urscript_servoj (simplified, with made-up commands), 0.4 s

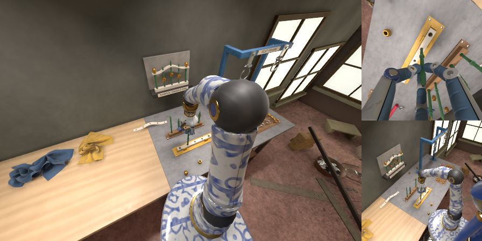R joints 6 11 4 117 -1 52 -14, 437 -22 168, 0 -1 -100, 98 20 0, 6, tips 0 -10 146, 10 6 147, -9 5 147. Torso joints 503. Base. Camera 18 131 728, 67 -17 -72, -24 -97 0
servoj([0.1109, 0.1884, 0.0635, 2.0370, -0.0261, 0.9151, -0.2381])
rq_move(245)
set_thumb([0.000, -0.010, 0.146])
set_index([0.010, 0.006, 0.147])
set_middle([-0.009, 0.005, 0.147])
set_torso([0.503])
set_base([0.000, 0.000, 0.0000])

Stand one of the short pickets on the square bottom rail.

servoj([0.1108, 0.2118, 0.0622, 2.0619, -0.0287, 0.8657, -0.2367])
rq_move(255)
set_thumb([0.000, -0.007, 0.145])
set_index([0.005, 0.003, 0.144])
set_middle([-0.004, 0.003, 0.144])
